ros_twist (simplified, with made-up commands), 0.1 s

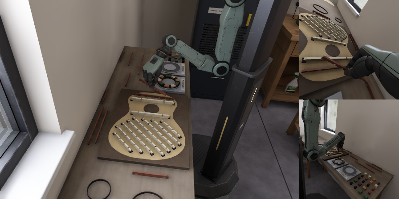R 288 318 88, 1 4 -100, 9 99 4, 0, tips 20 47 150, 22 67 151, 8 54 76, -14 52 67. Base. Camera -423 1206 865, 50 -61 -61, -75 -66 5

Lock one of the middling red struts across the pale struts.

twist: {linear: {x: -0.130, y: 0.108, z: -0.004}, angular: {x: 0.02, y: 0.01, z: 0.68}}
gripper: {position: 0.000}
thumb: {thumb_x: 0.000, thumb_y: 0.000, thumb_z: 0.000}
index: {index_x: 0.000, index_y: 0.000, index_z: 0.000}
middle: {middle_x: 0.000, middle_y: 0.000, middle_z: 0.000}
ring: {ring_x: 0.000, ring_y: 0.000, ring_z: 0.000}
cmd_vel: {linear: {x: 0.000, y: 0.000}, angular: {z: 0.00}}
